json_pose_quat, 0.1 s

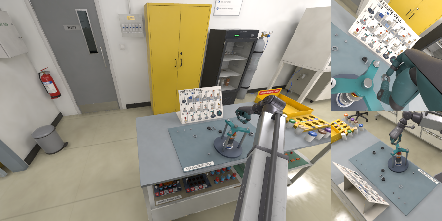R 697 -257 244, 5 1 -100, 96 26 5, 0, tips 18 33 104, 19 62 105, 7 33 75, -8 30 69, -17 31 61. Base. Camera 42 175 757, 82 5 -57, 5 -100 0
{"arm": {"position": [0.697, -0.257, 0.244], "rotation": [0.018, 0.609, 0.793, 0.017], "gripper": 0.000, "thumb": [0.018, 0.033, 0.104], "index": [0.019, 0.062, 0.105], "middle": [0.007, 0.033, 0.075], "ring": [-0.008, 0.030, 0.069], "little": [-0.017, 0.031, 0.061]}, "base": [0.000, 0.000, 0.000]}

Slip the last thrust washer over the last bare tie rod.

{"arm": {"position": [0.671, -0.290, 0.239], "rotation": [0.014, 0.603, 0.798, 0.014], "thumb": [0.017, 0.034, 0.103], "index": [0.019, 0.057, 0.103], "middle": [0.007, 0.033, 0.076], "ring": [-0.008, 0.029, 0.067], "little": [-0.016, 0.031, 0.062]}}
